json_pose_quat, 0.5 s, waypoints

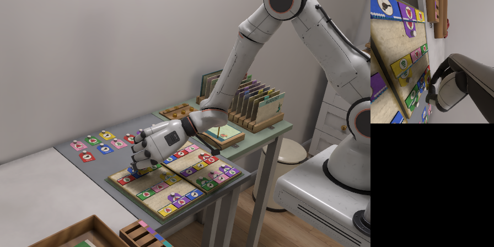R 624 272 48, 72 20 -67, -25 97 3, 0, tips 24 53 155, 26 79 157, 9 64 89, -14 61 80, -31 59 72. Base. Camera -253 1001 825, 60 -64 -48, -69 -72 9
{"arm": {"position": [0.624, 0.272, 0.048], "rotation": [0.403, -0.110, 0.907, 0.063], "gripper": 0.000, "thumb": [0.024, 0.053, 0.155], "index": [0.026, 0.079, 0.157], "middle": [0.009, 0.064, 0.089], "ring": [-0.014, 0.061, 0.080], "little": [-0.031, 0.059, 0.072]}, "base": [0.000, 0.000, 0.000]}

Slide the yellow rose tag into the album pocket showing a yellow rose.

{"arm": {"position": [0.518, 0.316, 0.045], "rotation": [0.409, -0.109, 0.904, 0.058], "thumb": [0.026, 0.065, 0.148], "index": [0.028, 0.068, 0.151], "ring": [-0.014, 0.061, 0.079]}}
